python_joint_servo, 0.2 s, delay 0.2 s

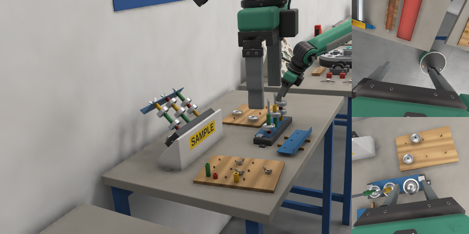R joints 92 76 -111 116 -123 56 60, 564 -422 136, 47 -5 -88, -12 -99 0, 61. L joints 23 111 -5 103 113 -103 10, 392 579 453, 0 0 -100, 0 -100 0, 110. Torso joints 723. Base. Camera 264 1134 611, 43 -84 -32, -90 -43 -10
right.servo_j([1.614, 1.320, -1.936, 2.031, -2.144, 0.980, 1.040])
right.gripper.move(0.061)
left.servo_j([0.407, 1.929, -0.095, 1.795, 1.977, -1.806, 0.181])
left.gripper.move(0.110)
torso.move(0.723)
base.move(0.000, 0.000, 0.000)

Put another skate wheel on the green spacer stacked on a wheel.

right.servo_j([1.690, 1.315, -1.843, 1.921, -1.894, 1.008, 0.670])
left.servo_j([0.396, 1.930, -0.087, 1.792, 1.977, -1.804, 0.181])
